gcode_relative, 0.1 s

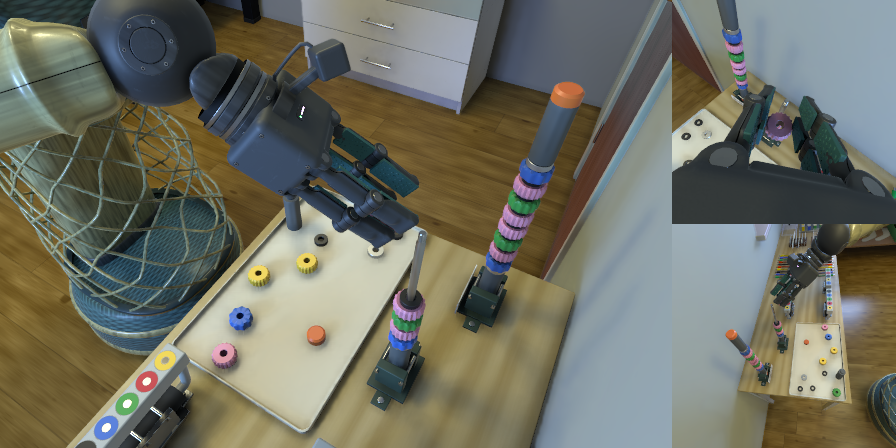R 886 -235 351, 71 29 -64, 37 -93 0, 35. Camera 995 -513 663, -33 57 -75, 87 49 -2

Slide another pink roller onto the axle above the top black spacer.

G91 G1 X10.5 Y3.1 Z1.6 A0.0 B0.0 C0.0 S26.9
